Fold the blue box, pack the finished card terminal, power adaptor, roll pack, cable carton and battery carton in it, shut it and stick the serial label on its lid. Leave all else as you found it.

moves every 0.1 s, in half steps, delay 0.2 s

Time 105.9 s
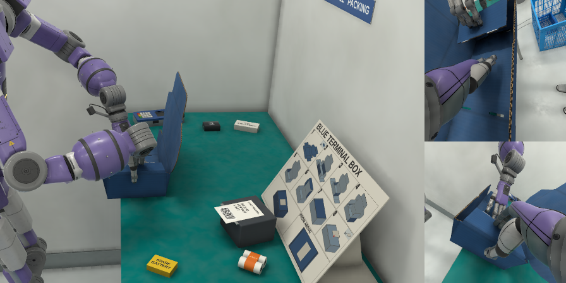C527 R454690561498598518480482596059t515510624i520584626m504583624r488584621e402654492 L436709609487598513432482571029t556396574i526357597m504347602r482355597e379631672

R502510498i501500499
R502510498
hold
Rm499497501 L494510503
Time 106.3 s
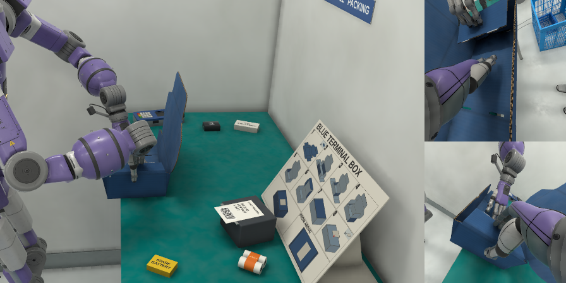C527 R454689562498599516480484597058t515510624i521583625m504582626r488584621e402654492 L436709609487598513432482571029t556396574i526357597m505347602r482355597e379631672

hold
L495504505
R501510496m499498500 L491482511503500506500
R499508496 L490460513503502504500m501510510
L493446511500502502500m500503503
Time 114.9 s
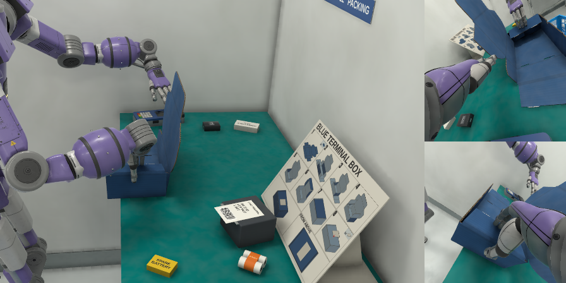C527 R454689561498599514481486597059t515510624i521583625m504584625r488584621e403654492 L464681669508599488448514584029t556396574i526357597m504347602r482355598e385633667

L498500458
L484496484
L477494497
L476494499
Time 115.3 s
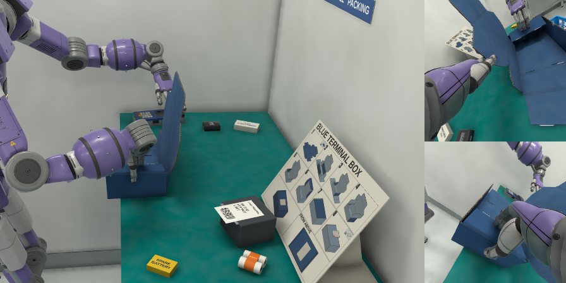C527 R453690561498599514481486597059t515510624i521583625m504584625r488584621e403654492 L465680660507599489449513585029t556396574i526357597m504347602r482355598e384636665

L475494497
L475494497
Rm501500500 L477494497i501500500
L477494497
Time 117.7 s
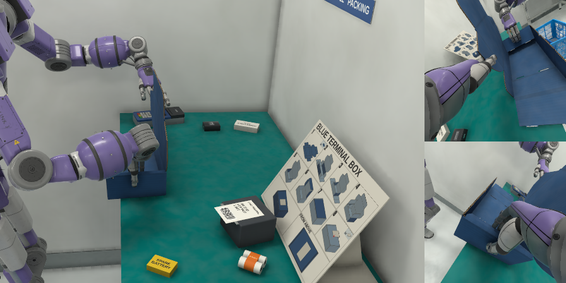C527 R454696561498600508476492597037t515522624i521573625m504575625r488572622e404654494 L453677658507599488448514585029t556396574i526357597m504347602r482355598e369639671

R502512500t500504500i500496500m500497500
R502508500498500498500t500506499i500496499r500499500
Rt500504500m500498500
Rt500502500i500499500
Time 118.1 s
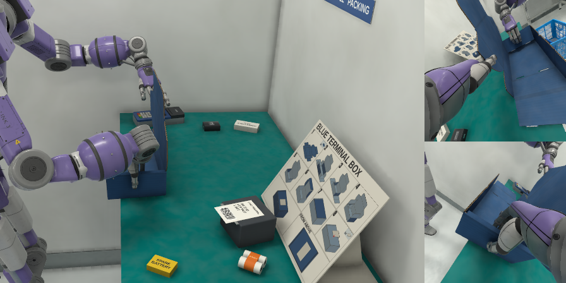C527 R454698561499600505476495597030t515524624i521569625m504571625r488568621e404654495 L453677658507599488448514585029t556396574i526357597m504347602r482355598e369639671

Rt500501500
R500504500t500507499i500497500m500498500r500499500
R501512494496500499500t501512497i500493498m500497499r500498500
R504518487494500499500t501514497i500492498m500496499
R505518489494500499500t501513497i500492498m500496499r500498500
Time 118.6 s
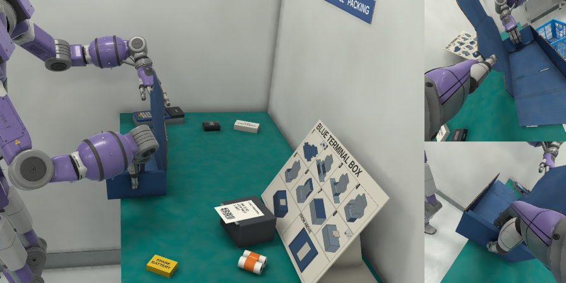C527 R454700560500600503476497597023t515529623i521566624m504568624r488567621e404654494 L453677658507599488448514585029t556396574i526357597m504347602r482355598e369639671

R503514494494500499500t501510498i499494499m500496500r500498499
Rt501508498i499493499m500496500
R500504498t500509498i499493499m500496500r500498500
Rt500510497i500492498m500496499r500499500
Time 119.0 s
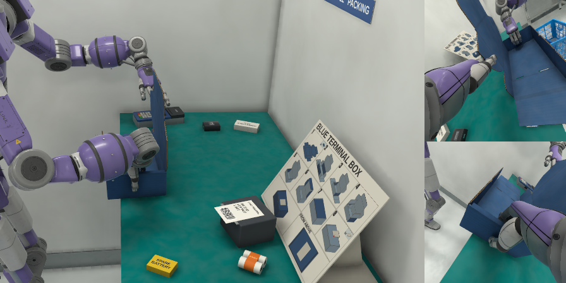C527 R455702559500600500476500597011t516536622i521561624m504564624r488565621e404654494 L453677658507599488448514585029t556396574i526357597m504347602r482355598e369639671

Rt501511497i500492498m500496499
Rt501512496i500492498m500496499r500498500
Rt501513495i500491497
Rt501515495i500490497m500496499
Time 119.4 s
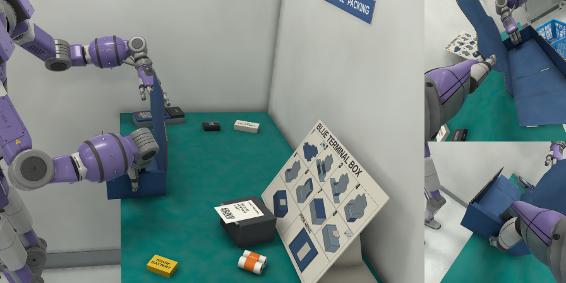C527 R455702558500600499476501597005t515538622i521558624m504559623r488563621e404654494 L453677658507599488448514585029t556396574i526357597m504347602r482355598e369639671

Rt502516494i500489496r500498500
Rt501511496i499493497m500497499 L506502501
R500500502t500502499i499498499m500500499r500501500 L521504507
R500488502t500499500i500501500m500501500 L530508512
R501462504t500498500i500502500m500502500r500503500 L530510512
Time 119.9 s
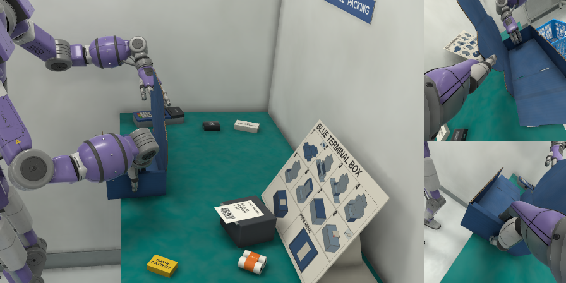C527 R455701558500600499476501597006t515538622i521558624m504559623r488562621e404654494 L455677659507599488448514585029t556396574i527357597m504347602r482355598e371639670

R501438504t500498500i500502500m500503500r500503500 L522512511502502500500
R498436502t500498500i500502500m500503500r500504500 L511514511504504497500
R496448503t500493500i500507500m500508500r500507500 L504518514506508497500
R499458508498500500500t500489501i500510500m500511501r500507500 L502522516506508497500
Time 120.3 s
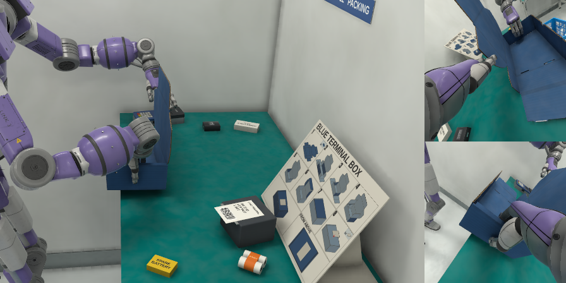C527 R455691559500600499476501597014t515533623i521562625m504563624r488565621e406652492 L459680661507599489450513586029t556396574i527357597m504347602r482355598e377637668

R498468518496500499500t500487501i500511500m500508501r500506500 L502528516506508497500
R497476541494500499500t500489501i500508500 L502532518506510497500
R497488557494500499500t500493501 L502532518506510497500
R498504559t500497501i500499501 L502534516506508497500
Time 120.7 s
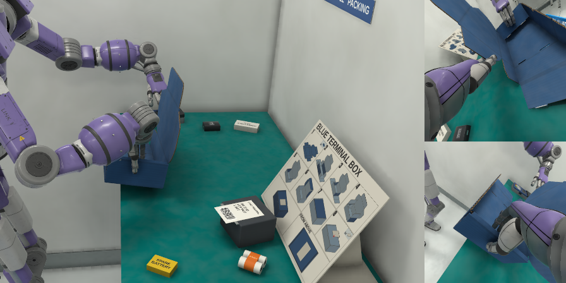C527 R454683563501600497476503597040t515519624i521575625m504572625r488572621e410651495 L460686665509599493457510589029t556396574i527357597m504347602r482355598e380636667

R497518555t500503500i500497500 L504534514506508497500
R496528549t500505500i500496500 L504532512506510497500
R498538543t500505500 L503530510506508497500
R497544535e490512534 L501530504506506497500
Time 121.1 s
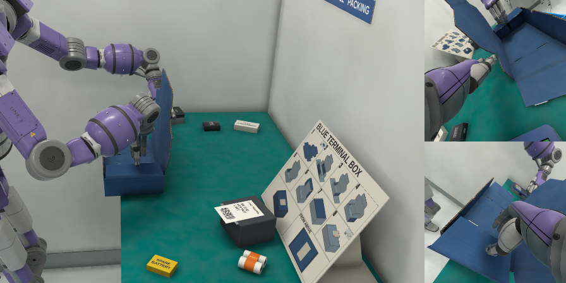C527 R453688577501600495476505597038t515519624i521573625m504572625r488573621e412652504 L461694669511599496464507593029t556396574i527357597m504347602r482355598e385635665

R496550529 L500528502508506497500
R497552523t499501500 L498528502508504497500
R498554514 L496528503506504499500
R499552508 L496526499506504499500
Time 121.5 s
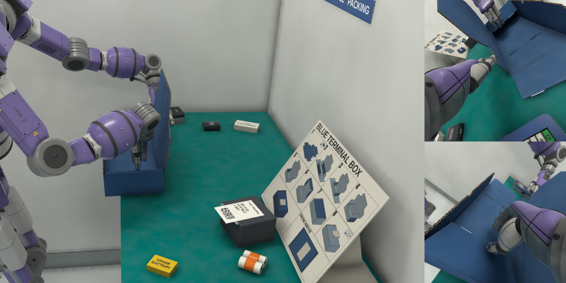C527 R453698583501600495476505597035t515522624i521572625m504572625r488573621e410654511 L460701670513599501467504594029t556396574i527357597m504347602r482355598e387635663

R499550504t500499500 L496526497506504497500
R498538502 L495528495506504497500
R498522502 L495524495506504497500
Ri500501501 L497514496
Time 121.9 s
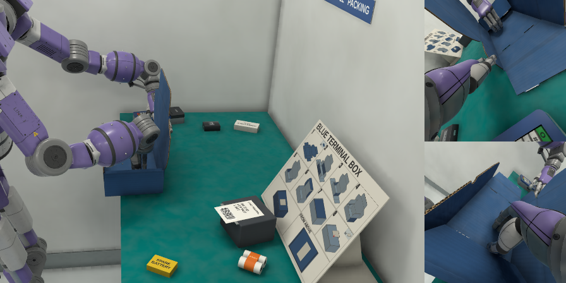C527 R453707584501600495476505597034t515522624i521571625m504572625r488573621e409656513 L460705669514599504470500596029t556396574i527357597m504347602r482355598e387637662

Rt500499500i500502501m500501501
Ri500503502m500502501 L502500502
Ri500504502
Ri500505502
Rt500499500m500502501
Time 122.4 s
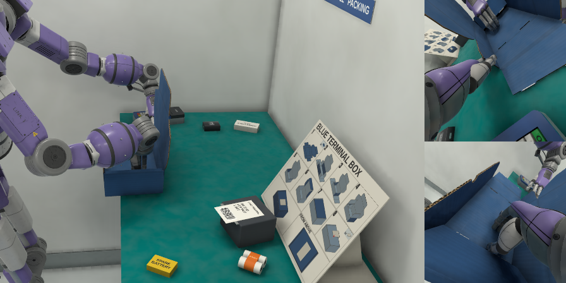C527 R453706584501600497476503597034t515522624i521569625m504572625r488573621e408656513 L459707669515599505471499596029t556396574i527357597m504347602r482355598e386638661

Ri500506501
Ri500507501 L502498502
R499514496496500499500
Ri499508501
hold
Ri499509501
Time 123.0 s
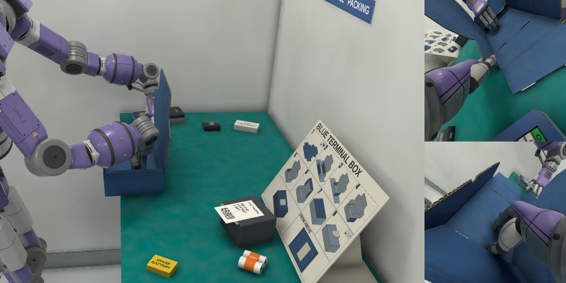C527 R452707584501600496476504597035t515521624i521570625m504572625r488573621e408656513 L459707669515599505471499596029t556396574i527357597m504347602r482355598e386638661

L495502505498502500500
Ri500510502 L483502510496504501500
L475502507
Rt501498500i500511502 L470502500498500502500
Rm501501501 L467500496499500504500
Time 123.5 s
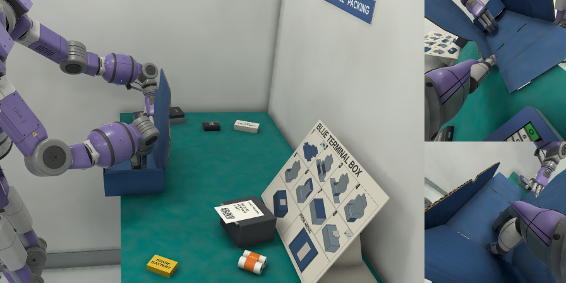C527 R453706584501600496476504597035t515521624i521570625m504573625r488573621e408656513 L456707670515599503473501596029t556396574i526357597m504347602r482355598e384638663

L467498498499498504500
R500514498i500512501 L469498496497498504500i501499499
Rt500499500 L468500490497498504500
Rm500501501 L469500482495496507500i502499499
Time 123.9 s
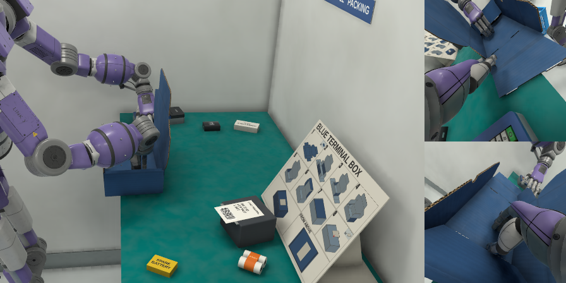C527 R453706584501600496476504597036t516521624i521570625m504573625r488573621e408656513 L448707669512599502471501596029t556396574i525357597m504347602r482355598e375642665

Ri499512501 L473500477495496507500
Ri499512501 L475500475495496507500
Rt499500500i499512501 L474500471495496507500i502499499
L477500467493496507500
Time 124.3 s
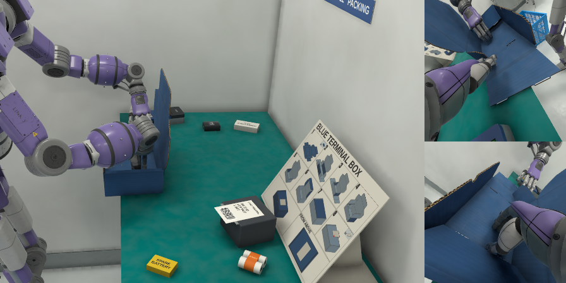C527 R453706584502600496476504597037t516521624i521572625m504573625r488573621e408656513 L442707664507600499468503595029t556396574i526357597m504347602r482355598e367644667

Ri500512501m499500501 L481500464493494507500i502500499
R500514498 L485500466495496505500i502499499
L490500469i502500499
L494502469496500501500i501500500
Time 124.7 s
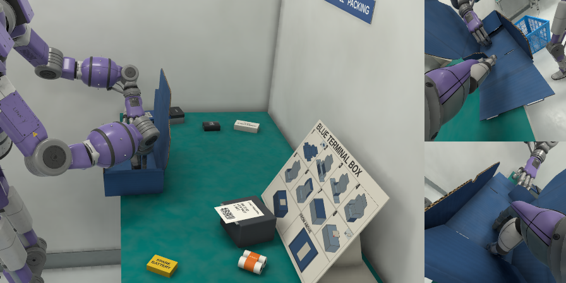C527 R453706584502600496476504597037t515521624i520573625m504573625r488573621e408656513 L437707657502600496464505593029t556396574i528356596m504347602r482355598e361646666

L498504470i499501501
L504502469496500499500
Ri501511502 L506504467
L508504469496502499500i499500500m502499498
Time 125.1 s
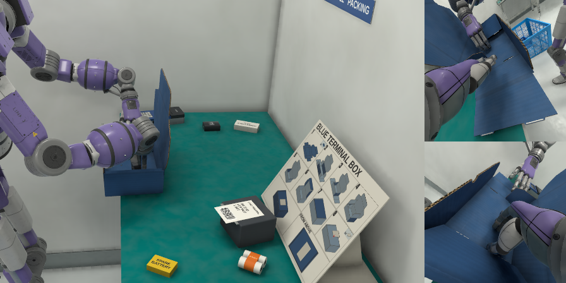C527 R453706584502600496476504597037t515521624i520573625m504573625r488573621e408656513 L436707650503600493464507593029t556396574i528356597m504347603r482355598e359648665

L510504468496502499500
L511504478m501498498
Ri500510501 Lm500499500
Lm499500501
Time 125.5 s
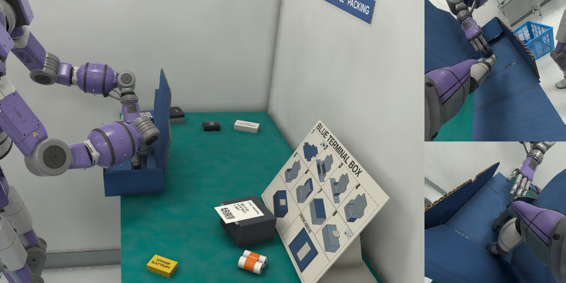C527 R453706584501600497476504597036t515521624i521573626m504572626r488573621e409656513 L438708643503600491464510593030t556396574i527356597m505346601r482356598e360650662

Rm500500499 Lr500499498
L500500500500500500500
Ri500510500 L497498521r500498498
L491496552
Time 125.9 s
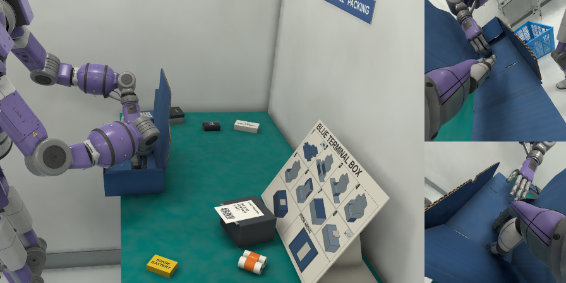C527 R453706584501600497476504597036t515521624i521573626m504572625r488573621e409656513 L438708643504599491464510593030t556396574i527356597m504346602r483356598e360650662

Ri500509500 L484490561500502500500m500501500
Rt499499501 L477486553r500501501
L469478540
L459468528m500499499e458476530
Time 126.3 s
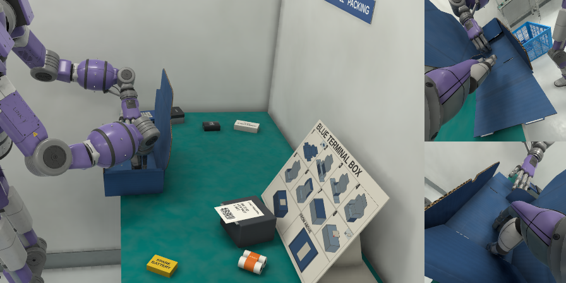C527 R453706584501600496476504597037t515521624i521573625m504572625r488573621e409656513 L434706654504599490465510593029t556396574i527356597m505347602r483354597e358647666

Ri500508502 L452464516
L447464509
Rt501500500 L444466503
Rt501501499i500508501 L443468499
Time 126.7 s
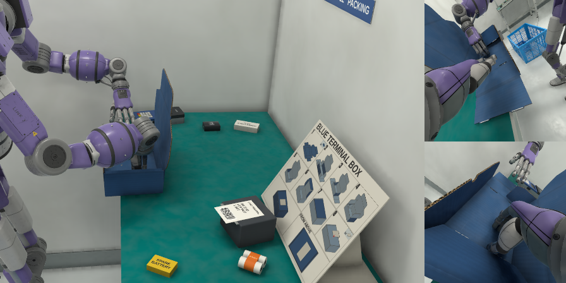C527 R453706584501600496476504597037t514521625i521573625m504572625r488573621e408655513 L422697659504600491465510593030t556396574i527356597m505346601r483355597e346642672

Ri500508501 L443478495
L442490491
L438498488498502500500
L438502486496504501500
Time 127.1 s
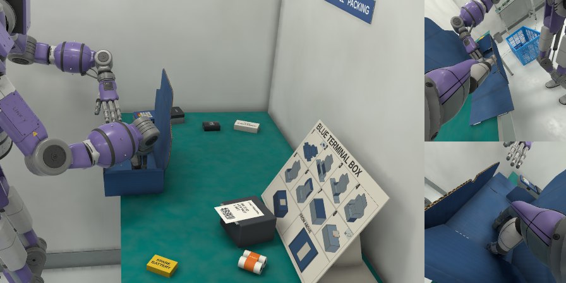C527 R453706584501600496476504597036t515522624i521573625m504572625r488573621e408655513 L411693657504600491465510593030t556396574i527356597m505346601r483355597e333636676

Ri500507501 L442512487496502501500
Rt501499500 L450522488
L460540487496502501500
Rt500498500 L474556489
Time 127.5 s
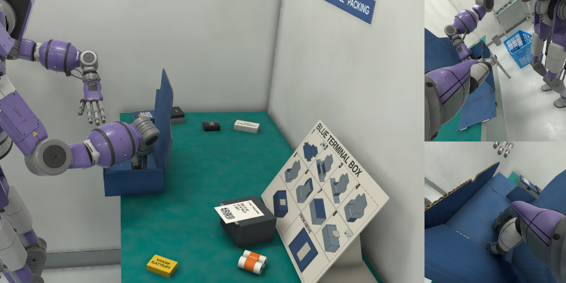C527 R453706584501600496476504597036t515522624i521573625m504572625r488573621e409655513 L398695654504599489466512593030t556396574i527356597m505346601r483355597e321633674

L491566493
L506562499
L508544501500500500500
hold
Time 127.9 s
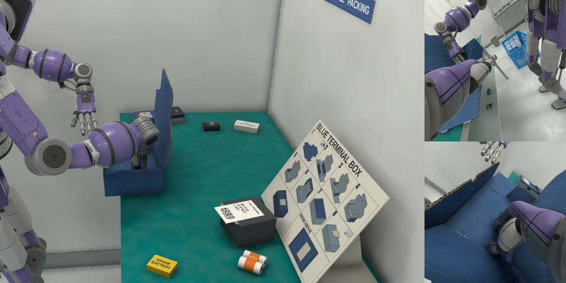C527 R453706584501600496476504597036t515521624i521573625m504572625r488573621e408655513 L395708653504599487467513594030t556396574i527356597m505346601r483355597e321639670

L502502500
hold
hold
Ri500507502
Rt500499501 L500502500
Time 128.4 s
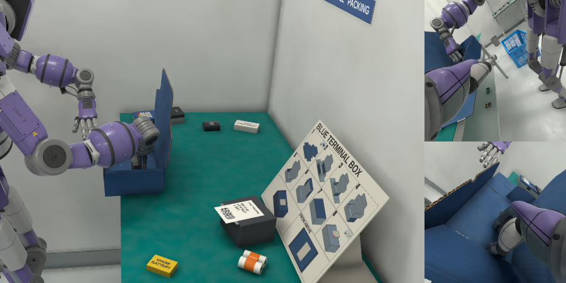C527 R453706584501600497476504597037t515520625i521572626m504572625r488573621e408655513 L395710653504599487467513594030t556396574i527356597m505346601r483355597e322640669

hold
Ri500507501
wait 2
Rt500500499 L515502504
L525502507
Rt500500499 L527500509
L526500511500498500500
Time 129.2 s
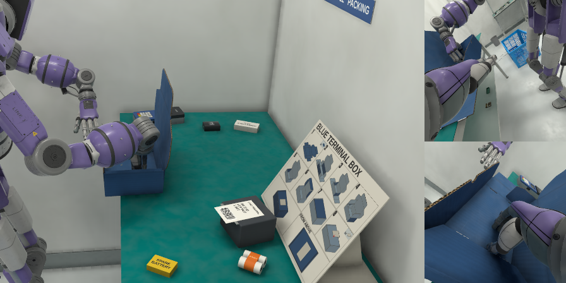C527 R453706584501600497476504597036t515521624i521572626m504572625r488573621e409655513 L398711653504599487467514594030t556396574i527356597m505346601r483355597e325641669

Ri500507500 L526500511
L528498510500496500500
L529496506r498500500
Rt500500501 L529498502r497500500
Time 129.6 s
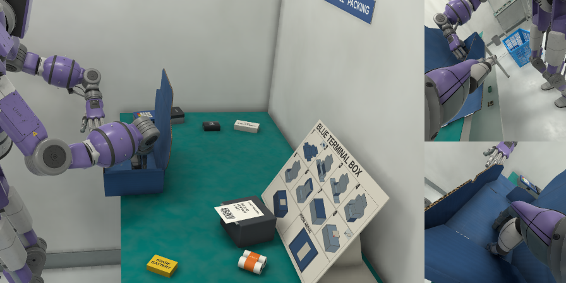C527 R453706584501600496476504597036t515521624i521573625m504572625r488573621e408655513 L403710655505599487466514593030t556396574i527356597m505346601r484355597e329643669

Rt500503500i500501500 L528500496500498500500
Rt501508499i500497500m500498500 L529500494r497500500
Rt501512497i500493499m500496499 L529500492500498500500r497500500
Rt501508499i500495500m500497500 L531500490
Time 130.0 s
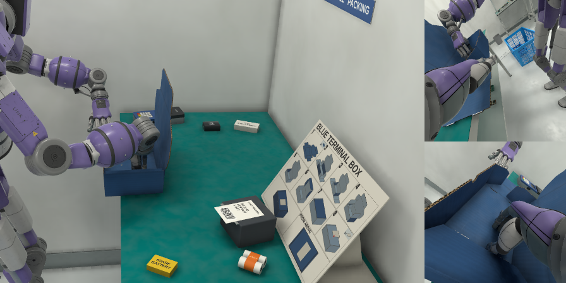C527 R453707585501600496476504597031t516526624i521572624m504571625r488573621e408656513 L410710655505599487465514593030t556396574i527356597m505346601r483356598e334644669

Rt500501500i500497500m500499500 L528500486500498500500
Rt499496501i500499500m500501500 L526498482r498499499
Rt499494501m500502500 L523498479m499500500r500499499
Rt499494501i500500501 L521500477r502500500
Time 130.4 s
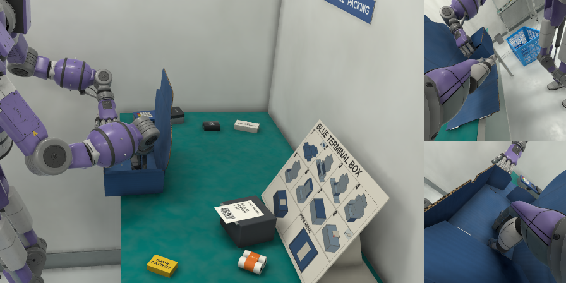C527 R453707585501600496476504597024t516531623i521570624m504569624r488573621e408656514 L415710652505599487464514592029t556396574i527356597m506347602r481355598e339646668

Rt500494501m500502501 L517500476m498499500
Ri500501501 L513500474m498499499
Rt500495501 L512500472500502500500
L514502472500504500500m499498498
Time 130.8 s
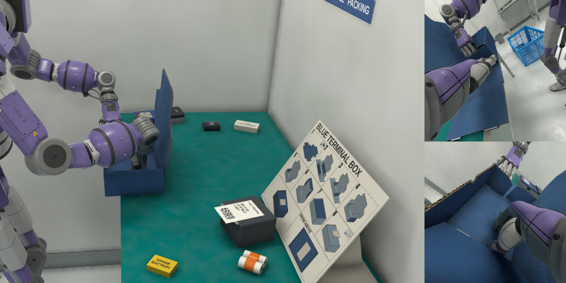C527 R453707585501600496476504597028t515527624i521570625m504571625r488573621e408656514 L419710647505599487464514592029t556396574i527356597m504347603r482355598e341648666

L512502472500504500500m499499498
L509500475500504500500m501500500
L508498485m501501501
Rt500497500 L503500494
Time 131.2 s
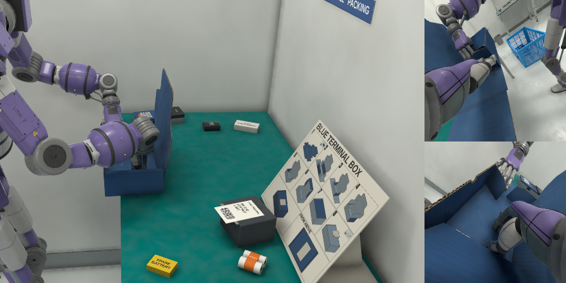C527 R453707585501600496476504597030t515526624i521570625m504571625r488573621e408656514 L421710641505599487467514593029t556396574i526358598m503346602r482355598e344650665

Li502498498
hold
L500500500
L494500515498498500500i502498497
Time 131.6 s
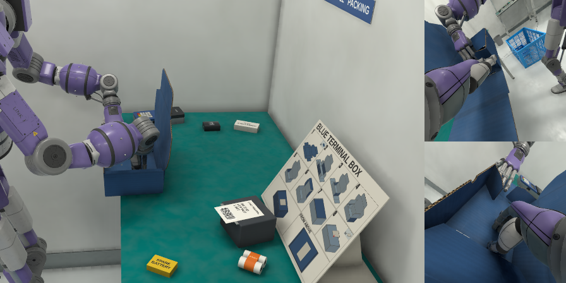C527 R453707585501600496476504597031t515525624i521570625m504571625r488573621e408656513 L421710641505599487467514593029t556396574i526357598m504346602r482355598e344650664

L484500534496496499500i502498497
Rt500498500 L477502543496494499500i503498498
L473504542496494499500i502500499
Ri500501501 L470506532491490495500i500501502
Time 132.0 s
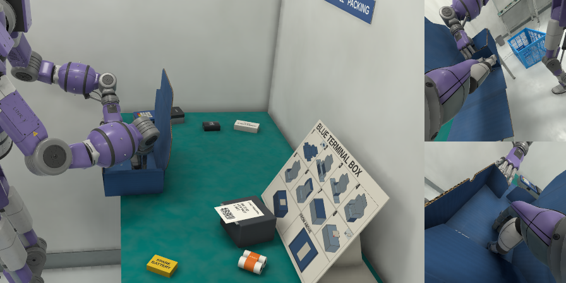C527 R453707585501600497476504597032t515524624i521571625m504571625r488573621e408656513 L418710647506599484464517592030t556396574i528355595m504347602r482355598e341648666

L463510523489484493500i498502502
L454512516489478493500
L447514511487476492500
L444516505485478492500
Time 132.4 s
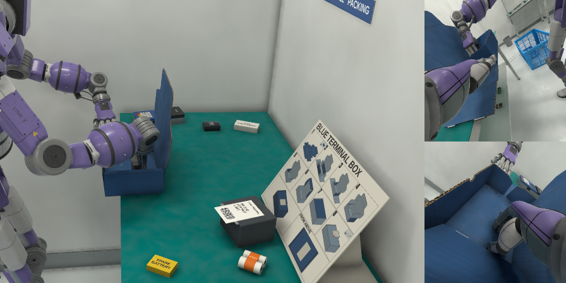C527 R453707585501600497476504597032t515524624i521571625m504571625r488573621e408656513 L410711652512597478455525586029t556396574i527357597m504347602r482355598e331647665

L443518497487478492500
L452520490487476492500
L459522483489476491500
L463524481489478489500
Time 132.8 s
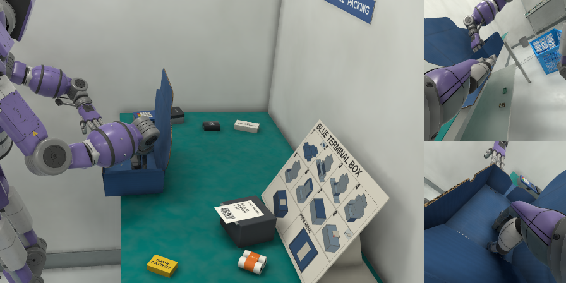C527 R453707585501600497476504597032t515524624i521571625m504571625r488573621e408656513 L398715652524593471443538573029t556396574i526357597m504347602r482355598e317648657

L463526479489478489500
L467530476491476489500
L473532475491476489500
L485540480491478489500
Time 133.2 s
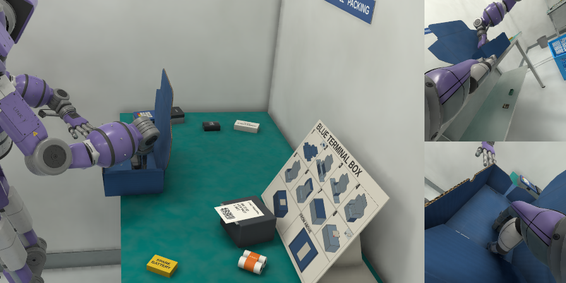C527 R453707585501600497476504597032t515524624i521571625m504571625r488573621e408656513 L391720647537588469435548558029t556396574i526357597m504347602r482355598e309651645

L498548484493482491500
L508548487495488495500
L517538492497490496500
L528524500
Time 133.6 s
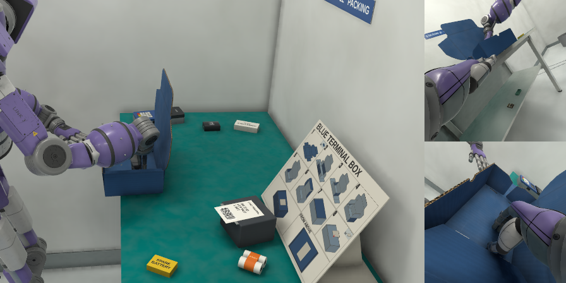C527 R453706585501600497476504597032t515524624i521571625m504572625r488573621e408656513 L390730643547583469431556546029t556396574i526357597m504347602r482355598e311657635

L537512507500498500500
L548506512e535508520
L554504513
L540502511
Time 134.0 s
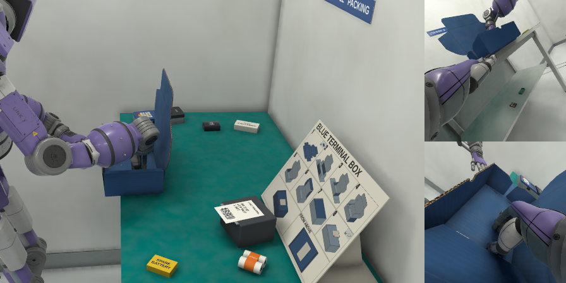C527 R453706585501600497476504597033t515524624i521571625m504572625r488573621e408656513 L398733644549582470431557543029t556396574i526357597m504347602r482355598e319660636

L515500504
hold
hold
L500488500
